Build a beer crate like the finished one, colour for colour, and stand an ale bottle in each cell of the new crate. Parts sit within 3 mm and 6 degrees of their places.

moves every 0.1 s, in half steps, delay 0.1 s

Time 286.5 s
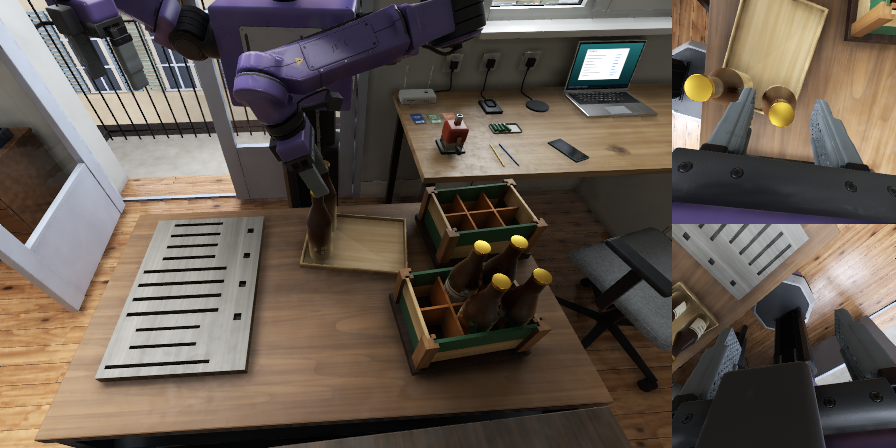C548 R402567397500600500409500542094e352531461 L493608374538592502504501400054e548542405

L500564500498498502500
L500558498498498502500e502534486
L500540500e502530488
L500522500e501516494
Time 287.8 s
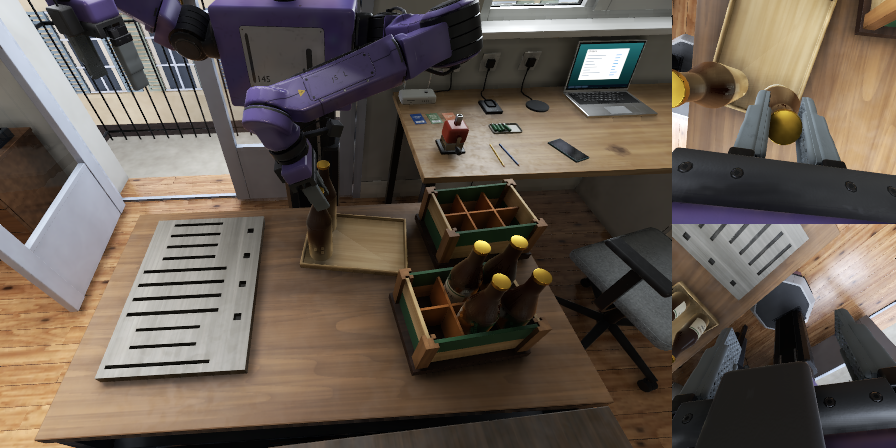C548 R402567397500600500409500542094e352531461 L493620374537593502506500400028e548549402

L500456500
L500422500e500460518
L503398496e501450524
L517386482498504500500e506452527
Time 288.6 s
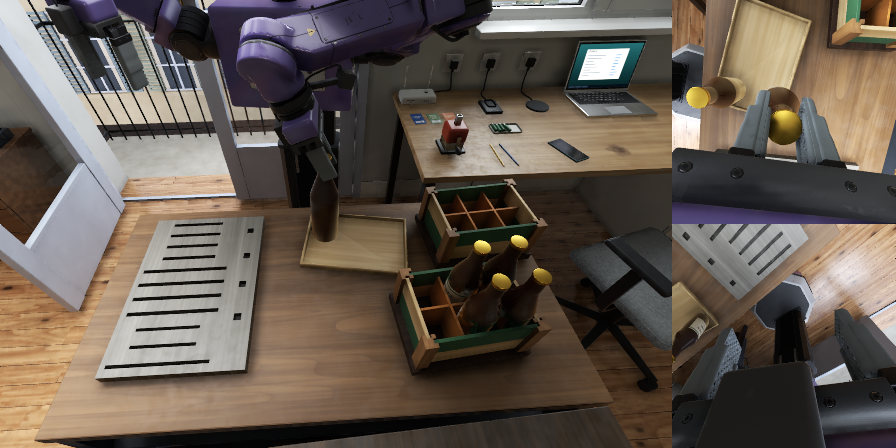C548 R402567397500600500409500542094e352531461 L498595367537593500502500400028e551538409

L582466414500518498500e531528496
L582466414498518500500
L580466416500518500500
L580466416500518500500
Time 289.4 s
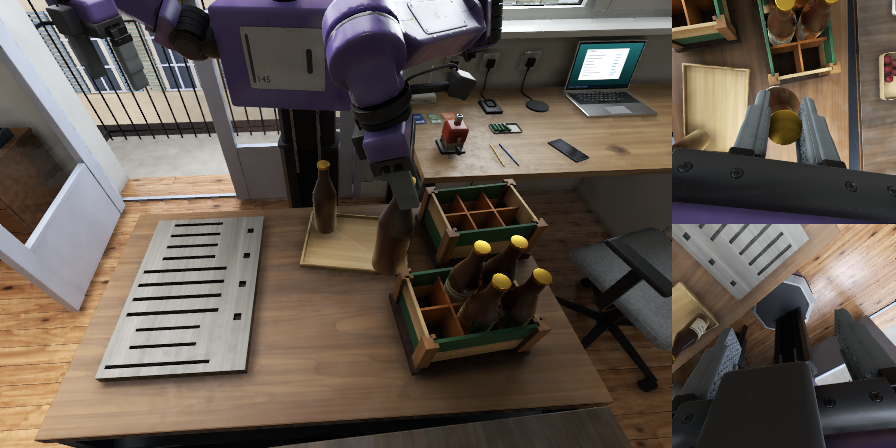C548 R402567397500600500409500542094e352531461 L529582335537593493479501402028e557547406

L580472418500518500500
L573500425500518498500
L561530438500516498500
L538548459498510498500
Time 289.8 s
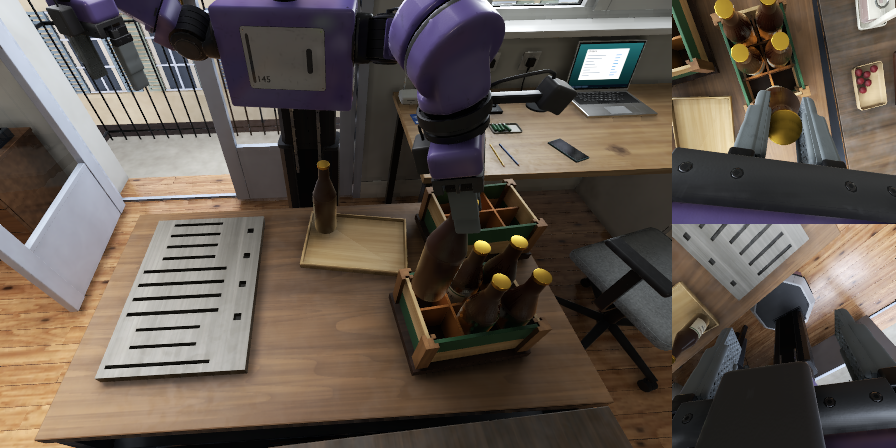C548 R402567397500600500409500542094e352531461 L544578320535593489468501405028e550552402

L519546480
L505534495
L498520502
hold
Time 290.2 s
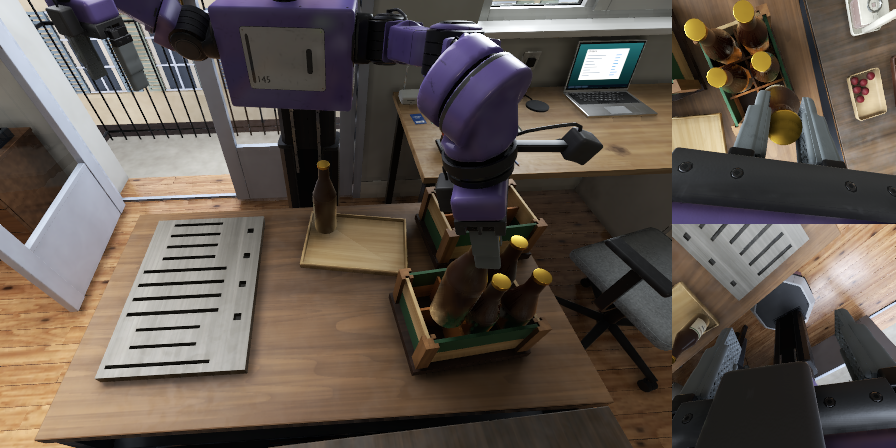C548 R402567396500600500409500542094e352531461 L550587314535593487464501407028e550556400

hold
hold
hold
hold
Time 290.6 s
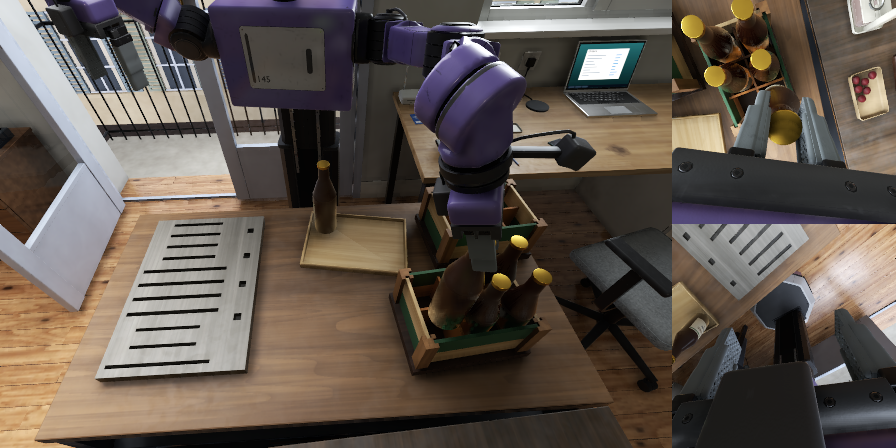C548 R402567397500600500409500542094e352531461 L549588314535593487464501407028e550557400

L500496502
hold
L499494504
hold
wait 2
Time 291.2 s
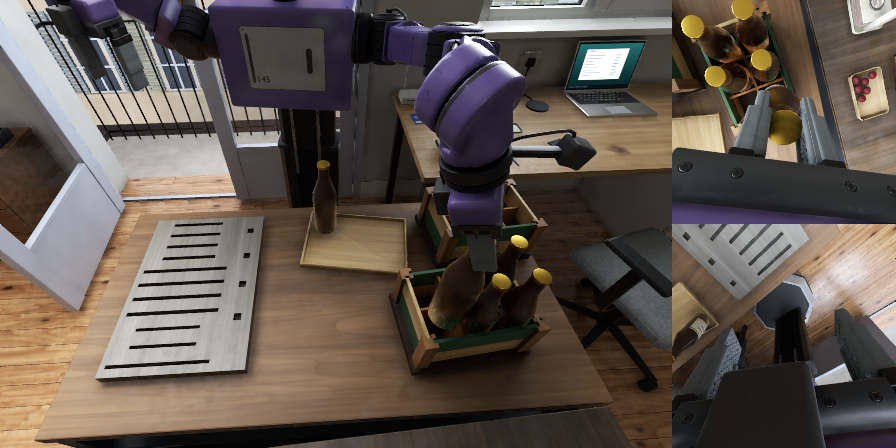C548 R402567397500600500409500542094e352531461 L549588314535593487464501407028e550557401

L498508500
L498518500
L498520500
L500516500
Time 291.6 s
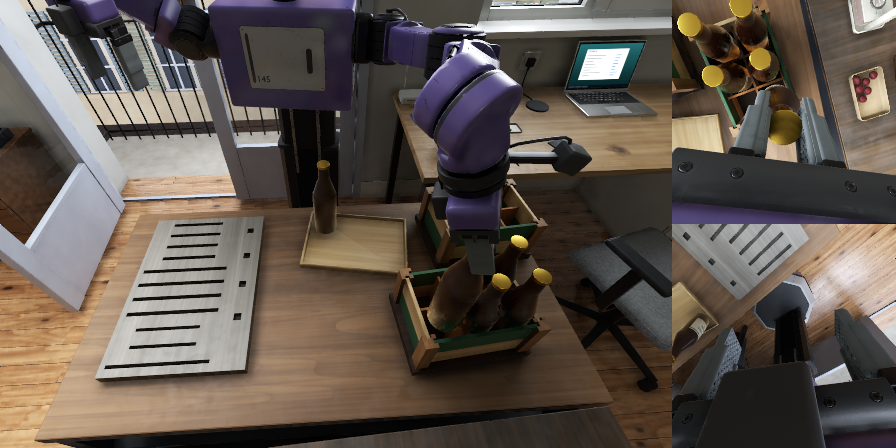C548 R402567397500600500409500542094e352531461 L549590314535593487464500407028e551558401

L500518502
L500526502
L499532504
L500532502e510522499
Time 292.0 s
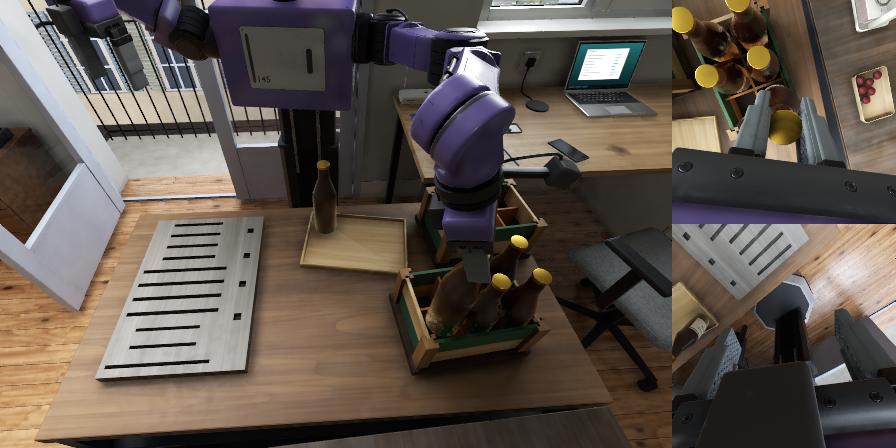C548 R402567397500600500409500542094e352531461 L549595314535593487464500407028e552559401

L500520502
L498506502
hold
hold
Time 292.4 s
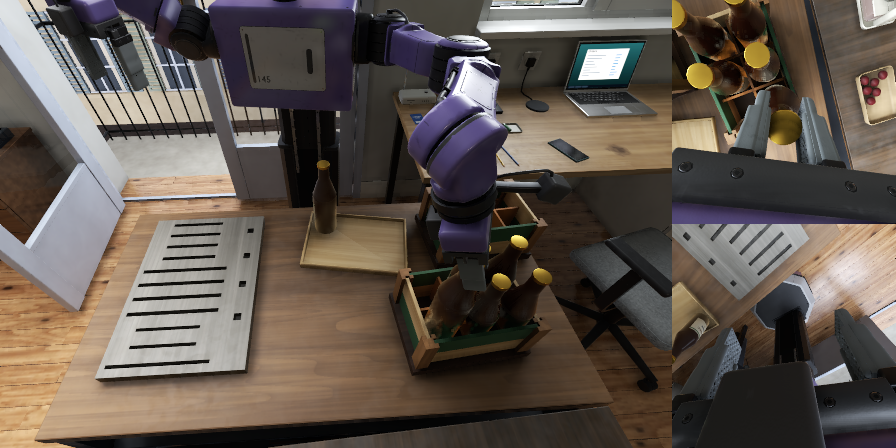C548 R402567396500600500409500542094e352531461 L550599314535593487464501407028e554562401

hold
L500512502
L500532502
L500552502
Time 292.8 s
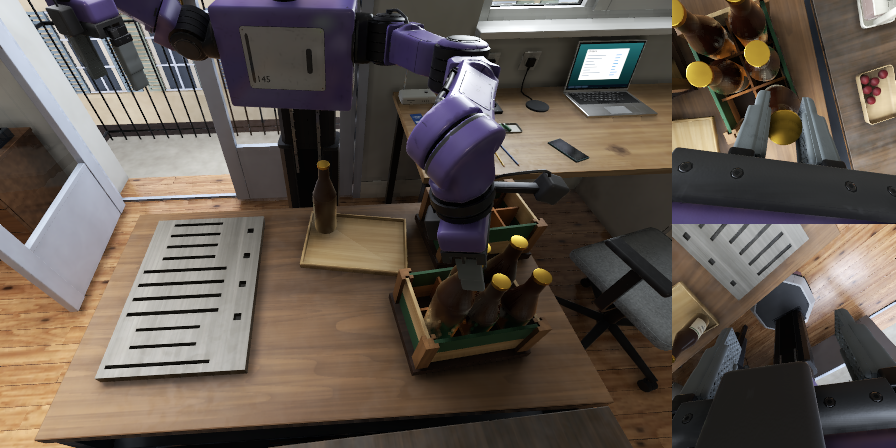C548 R402567397500600500409500542094e352531461 L549600314535593487464500407028e554562401

L500562502
L500564502
L500556502
L498538502
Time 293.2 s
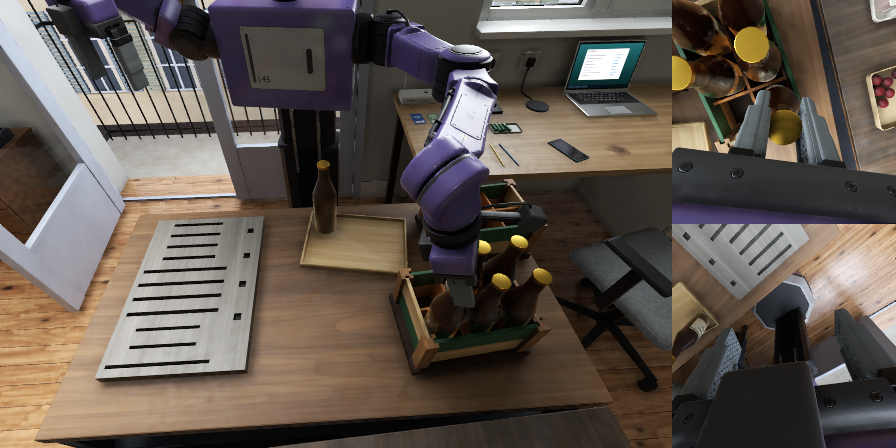C548 R402567397500600500409500542094e352531461 L549613314535593487464500407028e556567401

L498520502500500500516
L497508504
L499502504
hold
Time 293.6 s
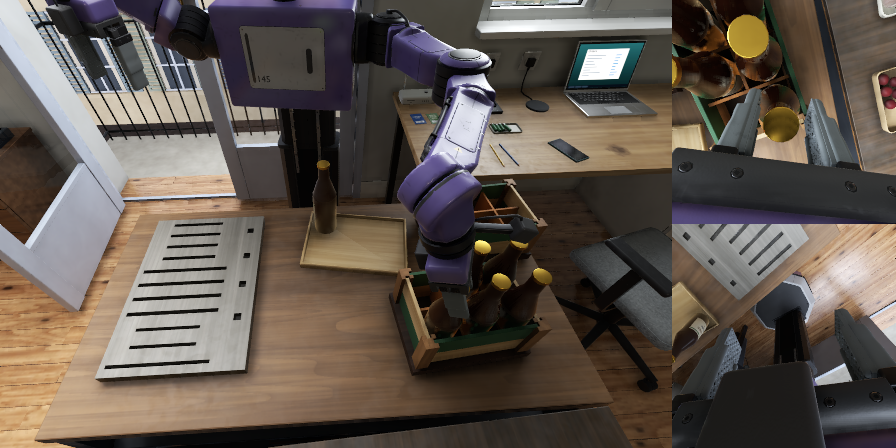C548 R402567397500600500409500542094e352531461 L549616314535593487464500407044e557569401

hold
hold
hold
hold
L500480500
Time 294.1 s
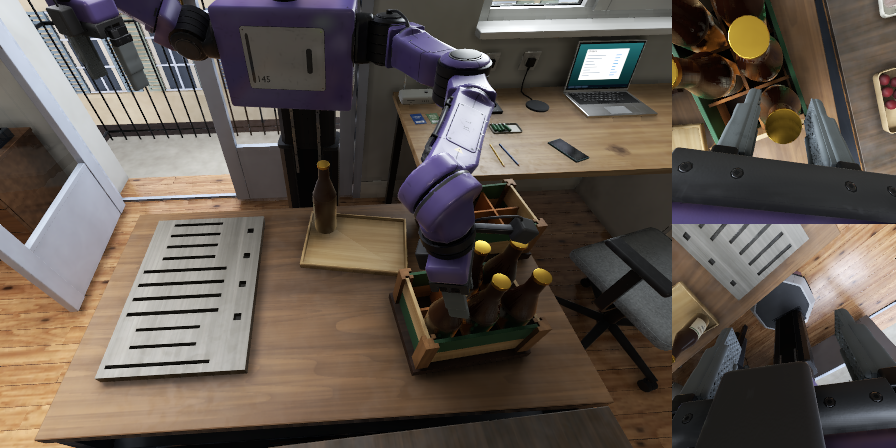C548 R402567397500600500409500542094e352531461 L549617314535593487464500407044e557569401

L498456500e494490499
L495424505
L487410518500502500510
L470426546
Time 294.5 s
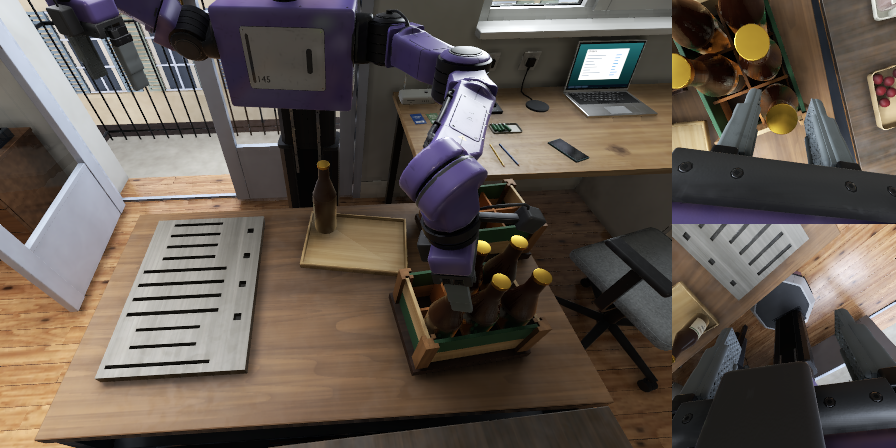C548 R402567397500600500409500542094e352531461 L549610314535593487464500407044e556567401

L452462574500504500500
L439494595502504500500e557486530
L436508600e551494529
L434514602502502500500
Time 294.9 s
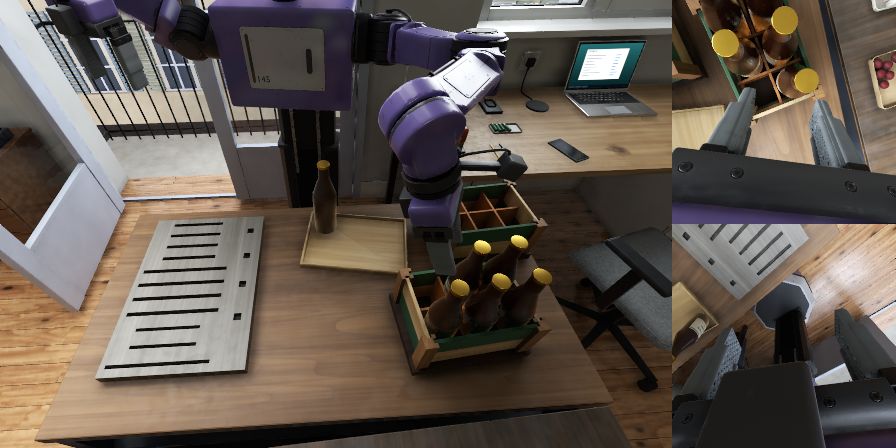C548 R402567397500600500409500542094e352531461 L541600326535593485462500407054e564561405

L432512602502504500500
L432512602
L431512604502504500500
L432512602e507480511
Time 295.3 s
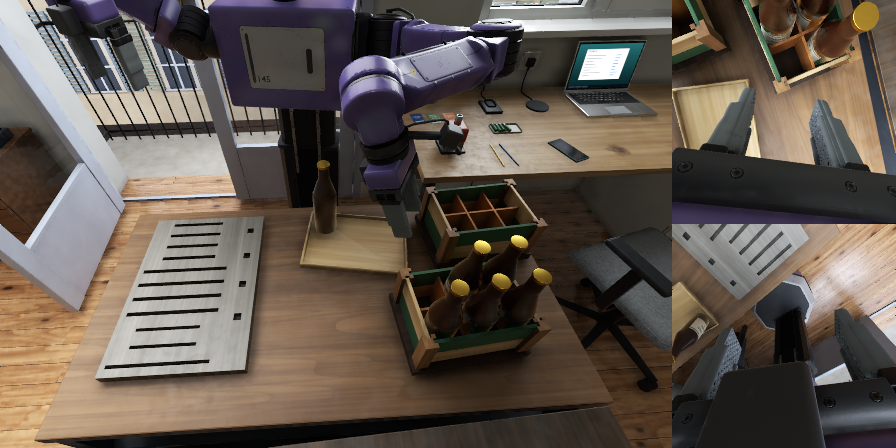C548 R402567397500600500409500542094e352531461 L529602345535592484460500408054e571558410

L432514602504504501500e497484504
L432514602504504501500
L432512602
L431512604502504500500
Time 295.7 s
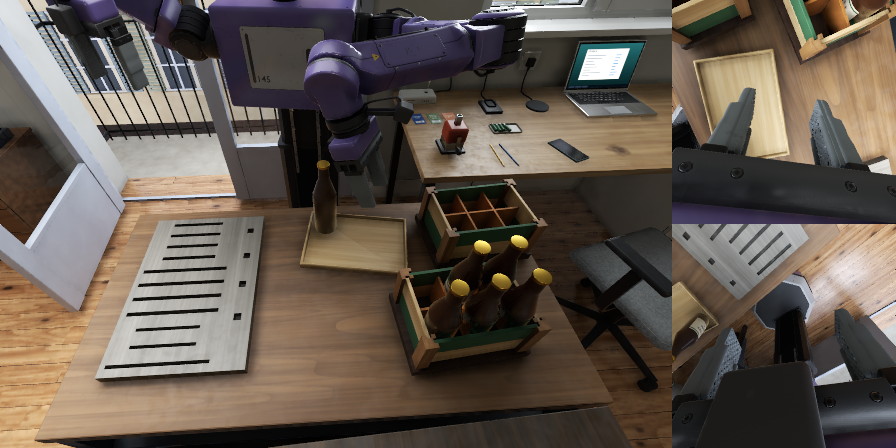C548 R402567397500600500409500542094e352531461 L516604363534592484457500410054e571554412

L432512602e471472492
L434512602502504500500e463474489
L436512596e457474486
L447510580502502500500
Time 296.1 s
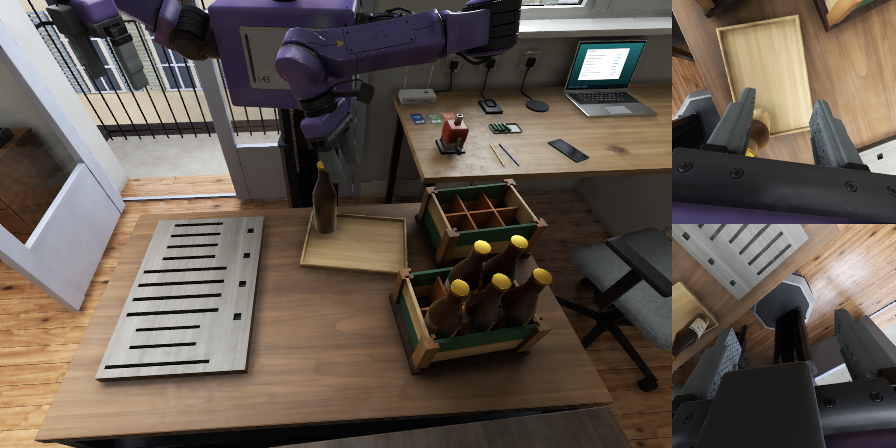C548 R402567397500600500409500542094e352531461 L503606382534592483455500411054e566548410

L460508559502502500500
L477504535
hold
hold
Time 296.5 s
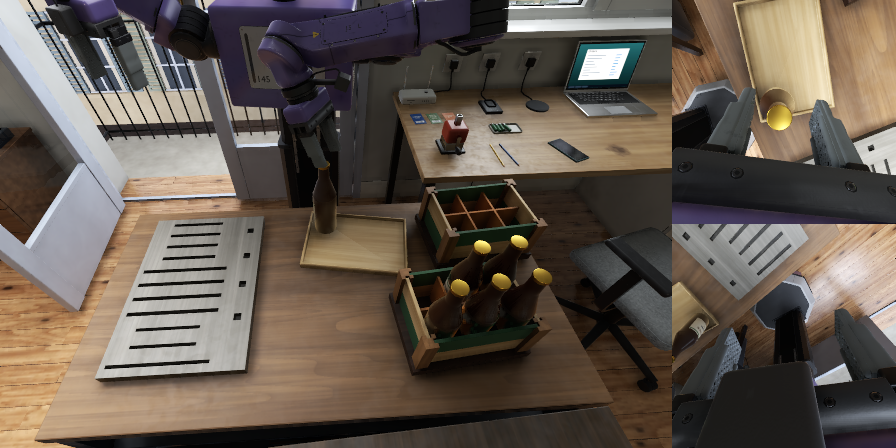C548 R402567397500600500409500542094e352531461 L495607394534592483454500411054e559544409

hold
hold
hold
hold
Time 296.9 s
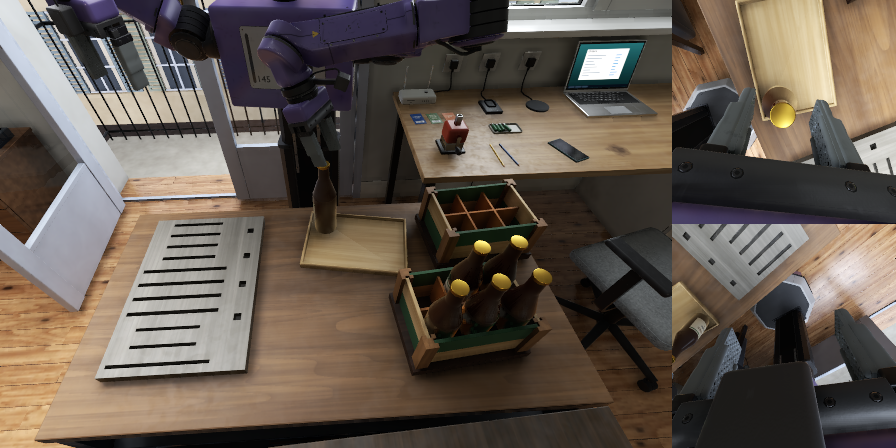C548 R402567397500600500409500542094e352531461 L495607394534593483454501411054e559544409

L498502500
L498502498
hold
hold
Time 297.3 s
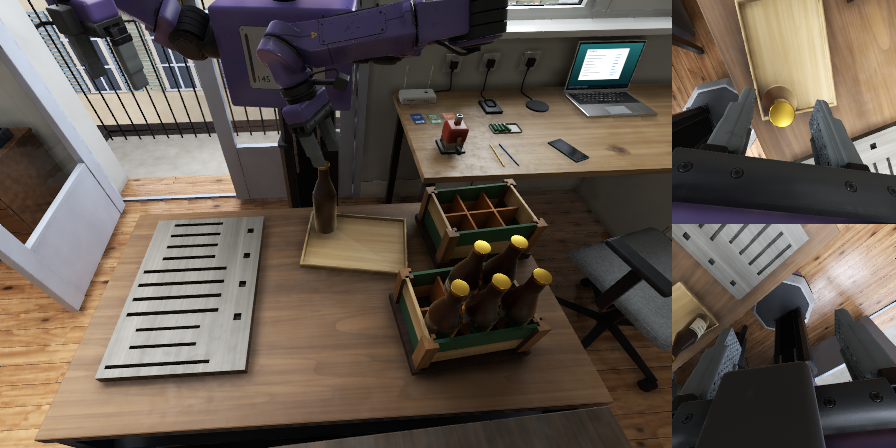C548 R402567397500600500409500542094e352531461 L495608394534593483454501411054e559544409

hold
L500524502
L500548500498502502500
L500562500e502544482
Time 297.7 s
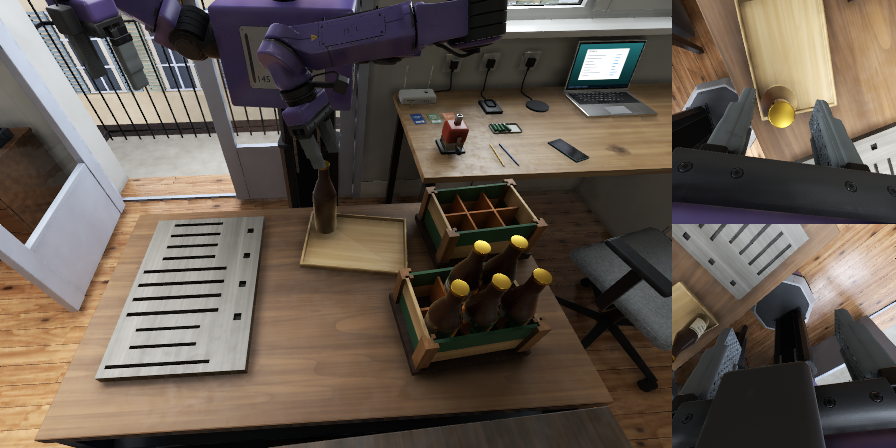C548 R402567397500600500409500542094e352531461 L495610394534593483454501411054e559545408

L500558500
L500540500
L500520500
hold
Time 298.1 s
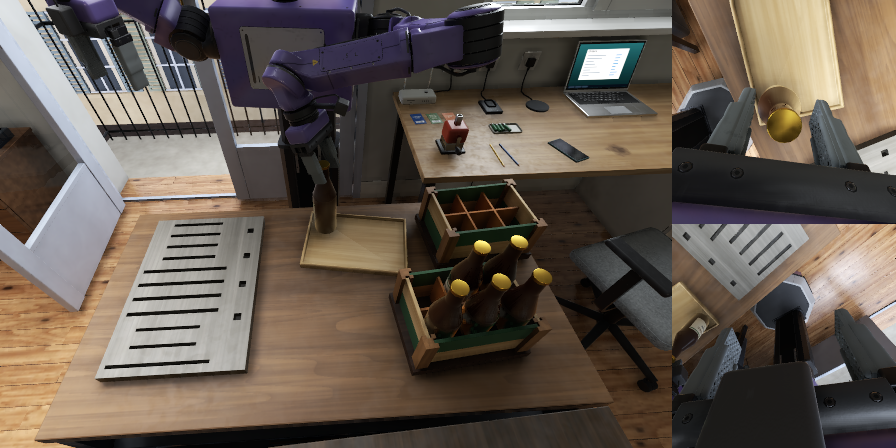C548 R402567397500600500409500542094e352531461 L495620394533593482453500412054e559552405

hold
hold
L502500500500500500460
L500500500500500500460
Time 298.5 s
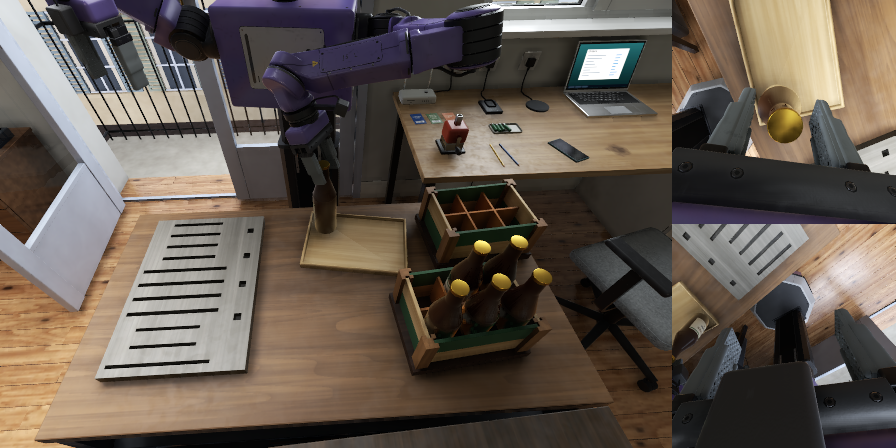C548 R402567397500600500409500542094e352531461 L495620394533593482453500412053e559552405

L500500500500500500460
hold
L500490500
L500468500
L502436498
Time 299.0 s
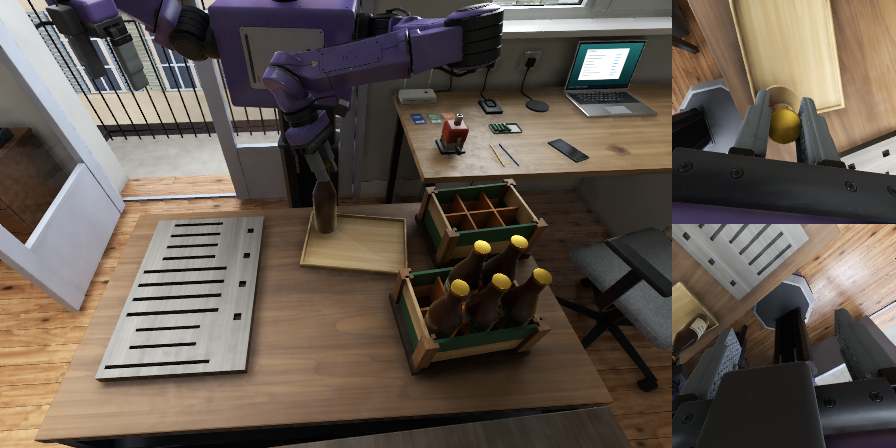C548 R402567397500600500409500542094e352531461 L495620394533593482453500412028e559552405

L503404496e511450526
L515390482
L532396458498498502500
L554416433498496502500
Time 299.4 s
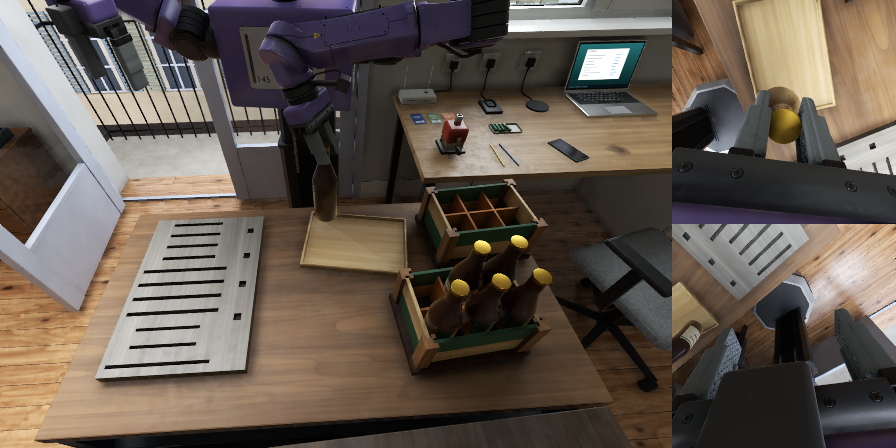C548 R402567397500600500409500542094e352531461 L496605393533593483453501412028e561544410

L568438416498496500500
L575454409500496500500e540520516
L577466406500494500500
L577470406498494500500
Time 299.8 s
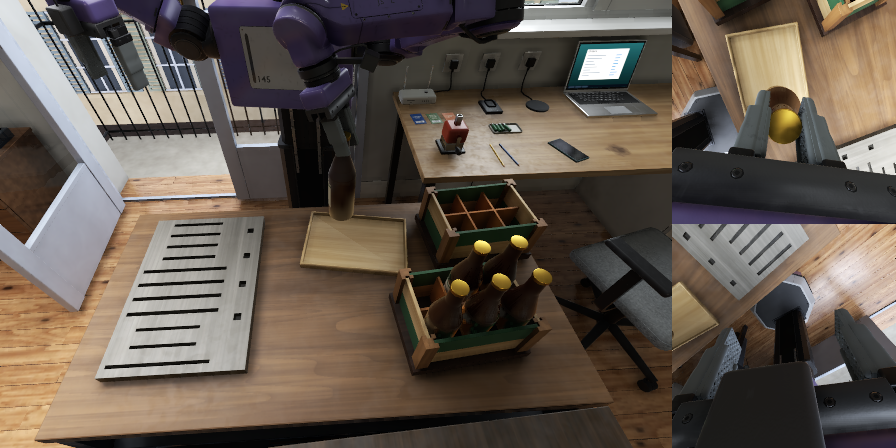C548 R402567397500600500409500542094e352531461 L507592379533593484455500411028e568543415

L577472406498494498500
L577470406498496498500
L577472406500494500500
L577472406e498524486
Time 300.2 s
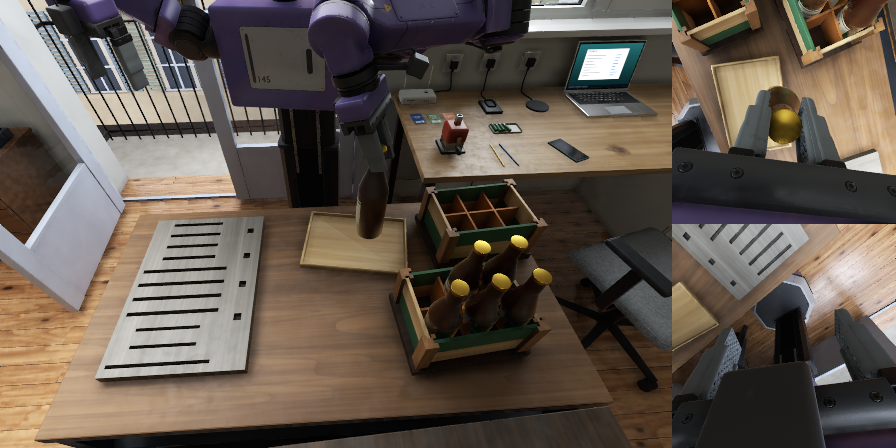C548 R402567397500600500409500542094e352531461 L522587361534593485459501409028e572547416

L578474404500494500500e491526481
L577480406
L575490407498494498500
L565504422
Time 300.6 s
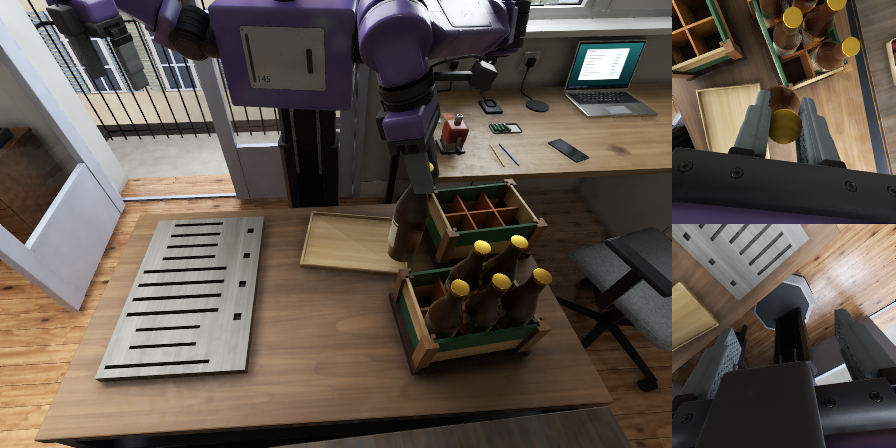C548 R402567397500600500409500542094e352531461 L537583343534593487462501407028e571551413

L546520444
L526526469
L510522487
L500510498500498500500
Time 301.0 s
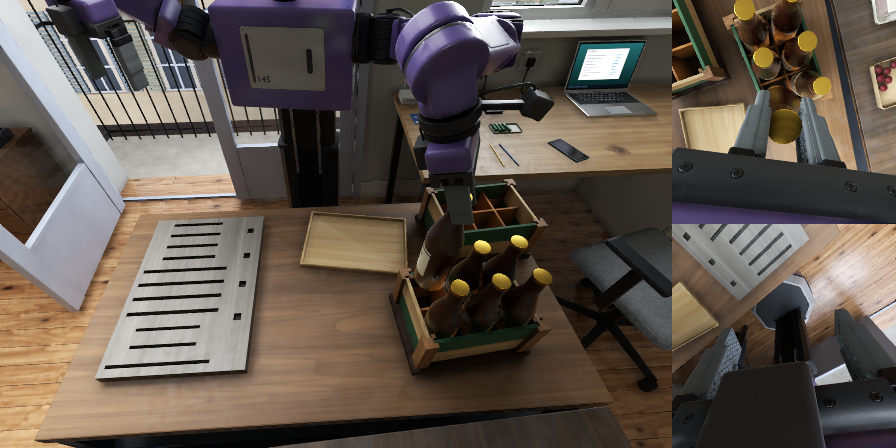C548 R402567396500600500409500542094e352531461 L546586331535593487464501407028e568555409

L498502502
L498498502
hold
hold
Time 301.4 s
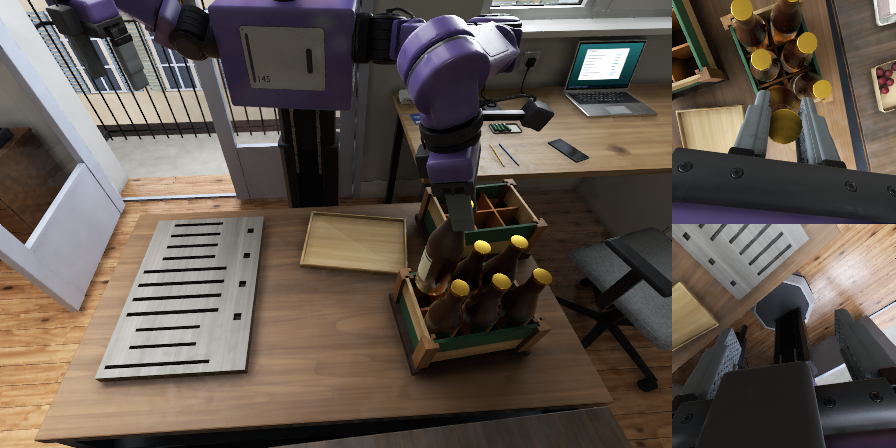C548 R402567397500600500409500542094e352531461 L547588331535593487465501406028e568556409

L498504502
L497508504500500498500
L497512504
L499512504
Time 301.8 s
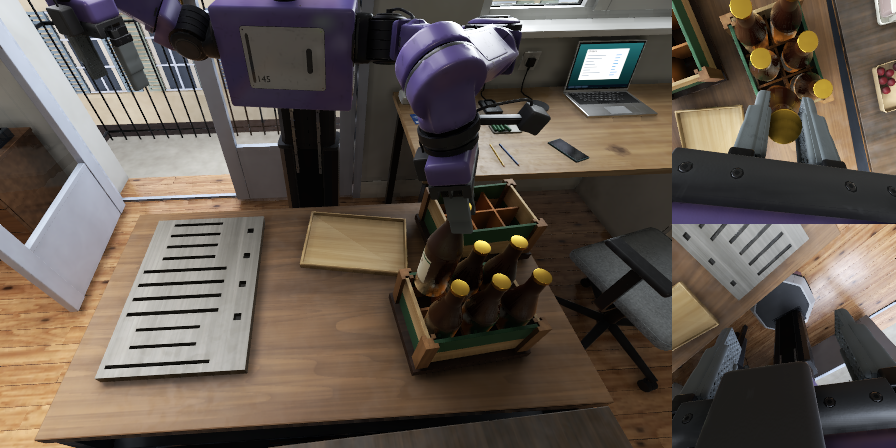C548 R402567397500600500409500542094e352531461 L547589331536593487464501407028e568557409

L500512502e504512501
L500512502e504514501
L500518502
L500526502
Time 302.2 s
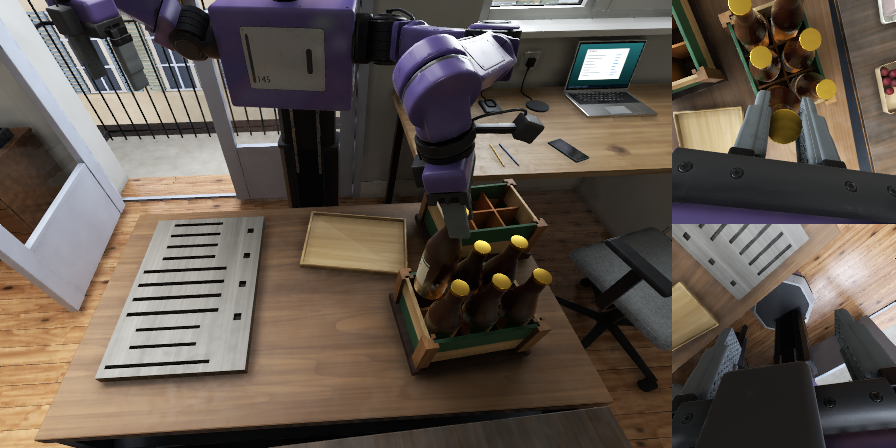C548 R402567397500600500409500542094e352531461 L547592331536592487464501407028e569559409

L500532502
L497532504
L500520502
hold
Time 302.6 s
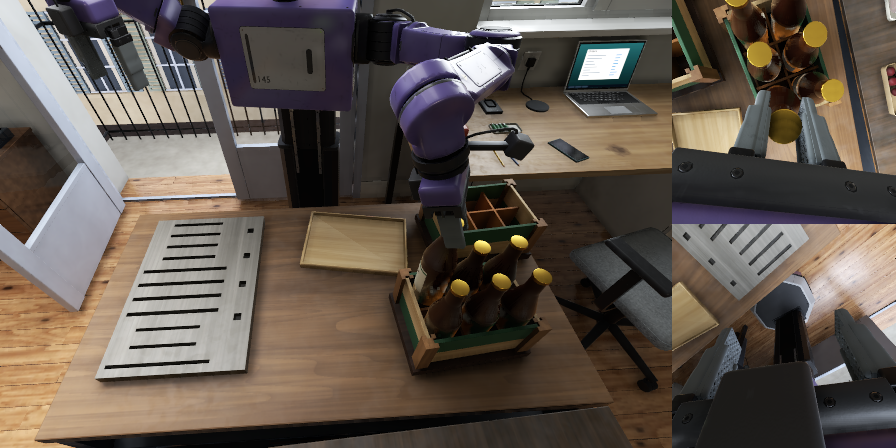C548 R402567397500600500409500542094e352531461 L547599331536592487465501406028e570561409

L500498502
hold
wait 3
L500512502
L500530502
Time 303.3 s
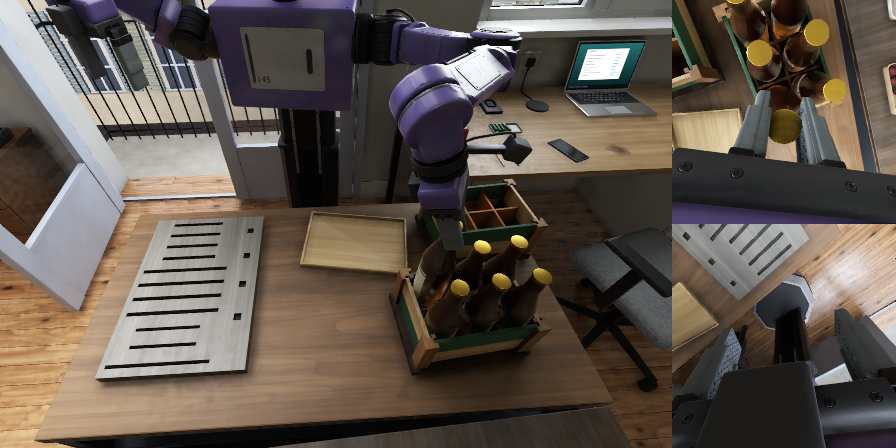C548 R402567397500600500409500542094e352531461 L547599331536592487465501406028e570562409

L500552500e506530499
L500562500
L500566500
L500558502
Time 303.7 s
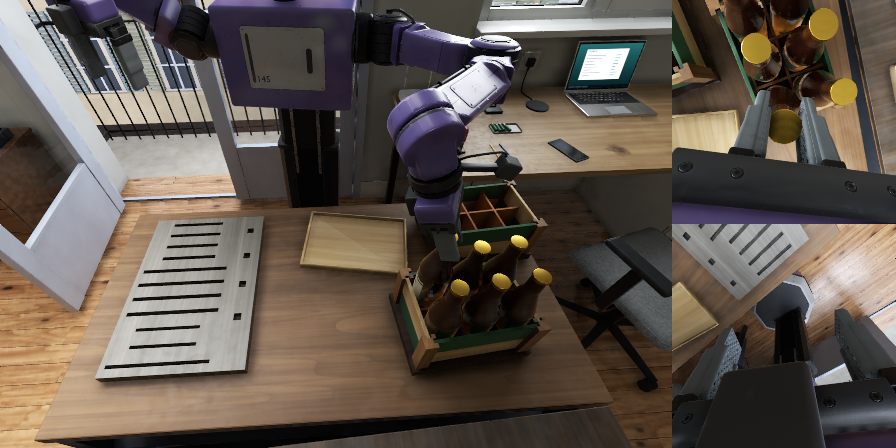C548 R402567397500600500409500542094e352531461 L547608331536592487465501406028e571566409

L498538502
L497520504500500498516
L500506502
L500504502500500500500
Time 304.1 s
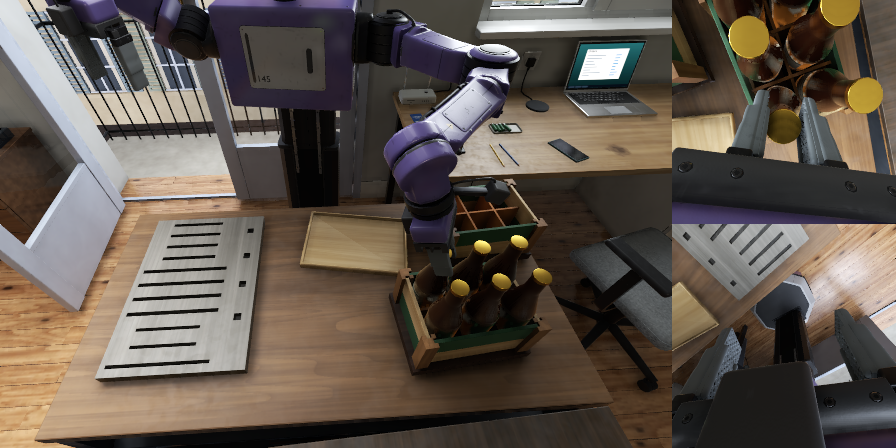C548 R402567397500600500409500542094e352531461 L547616331536592487465501406043e572569409

hold
hold
hold
hold
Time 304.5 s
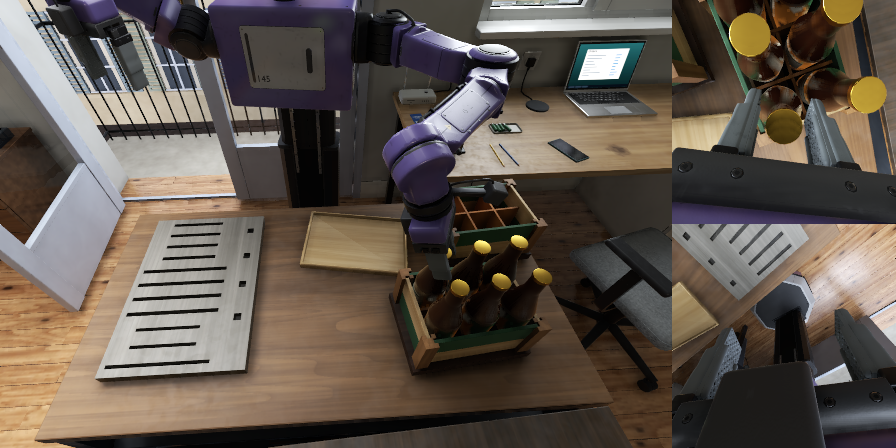C548 R402567397500600500409500542094e352531461 L547617331536592487465501406044e572569409

L500482500
L500460500
L500432500e494474499
L498414502e490470497
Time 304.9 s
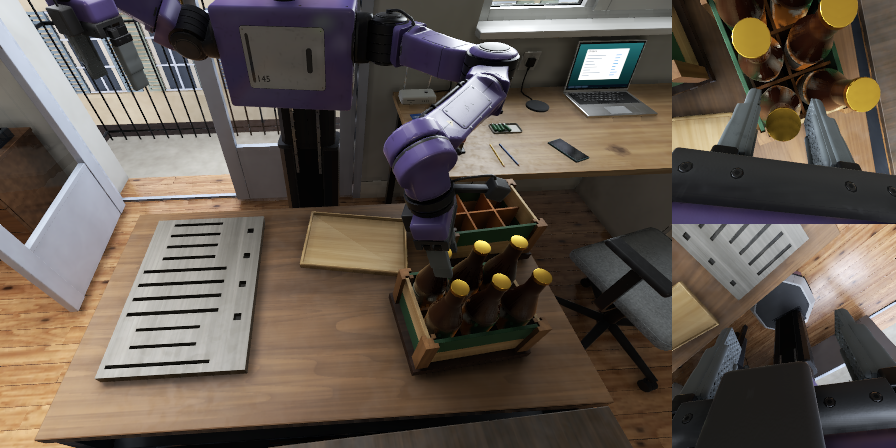C548 R402567397500600500409500542094e352531461 L547614331536592487465501406044e572568409

L492406513
L486410528
L475434553
L468458572
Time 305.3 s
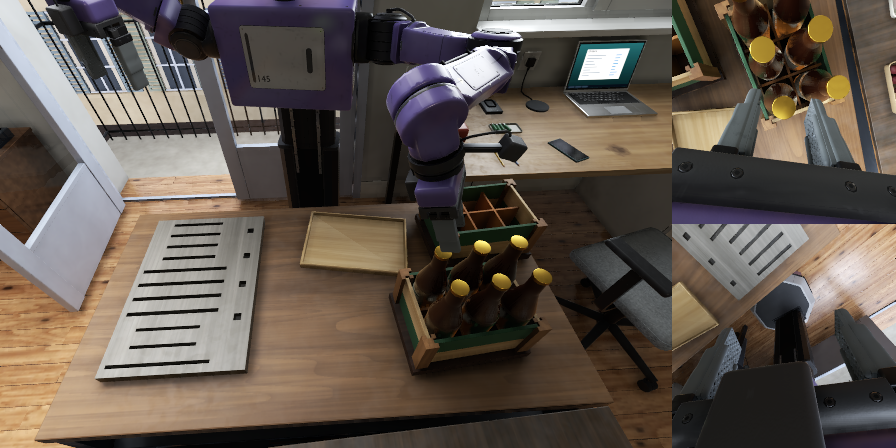C548 R402567397500600500409500542094e352531461 L546598333536592487465501407044e571561410

L468480572
L476490557
L488496533
hold
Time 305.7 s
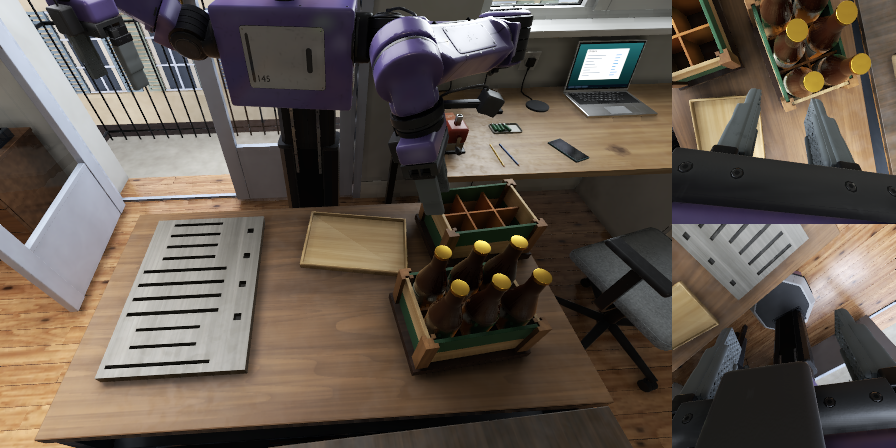C548 R402567397500600500409500542094e352531461 L540591345536592486464500407044e575555414

hold
hold
hold
hold
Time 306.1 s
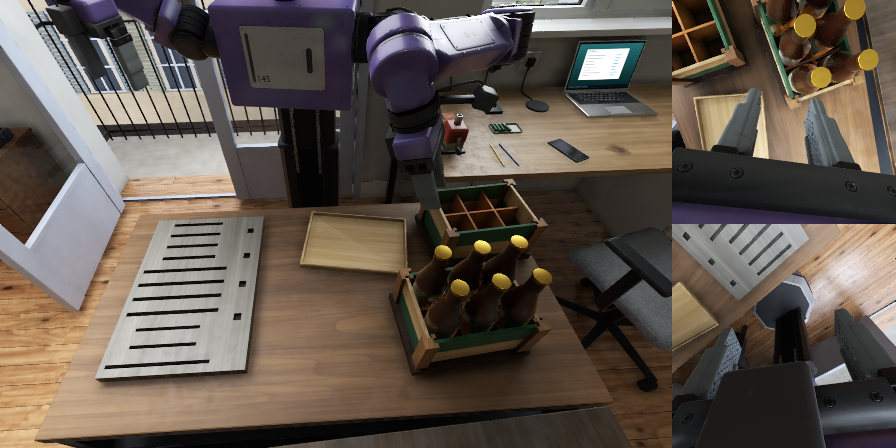C548 R402567397500600500409500542094e352531461 L540591347536592487465501406044e576555415

hold
hold
hold
hold
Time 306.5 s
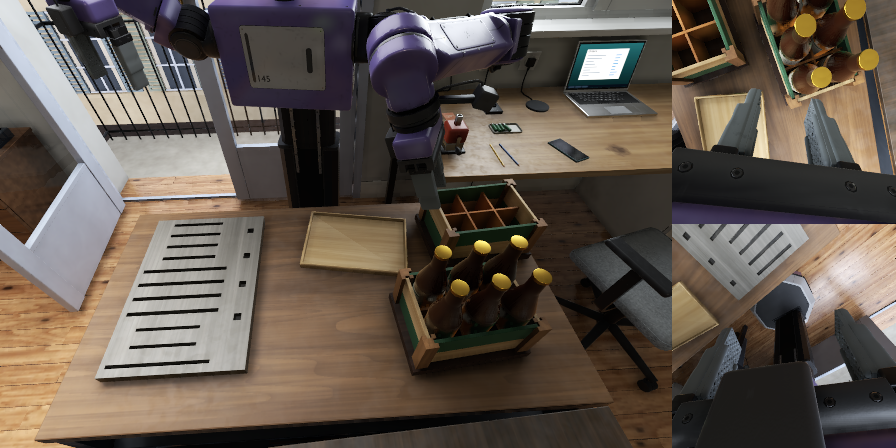C548 R402567397500600500409500542094e352531461 L539591347536592487465501406044e576554415

hold
hold
hold
hold
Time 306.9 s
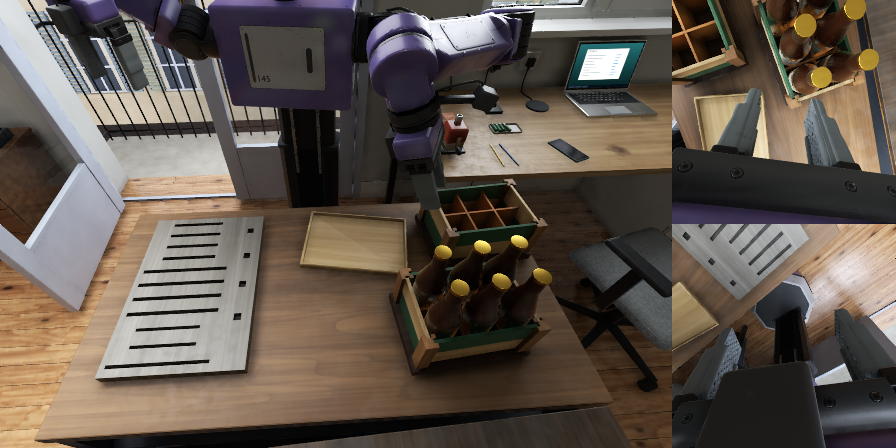C548 R402567397500600500409500542094e352531461 L539591347536592487465501406044e576554415

done
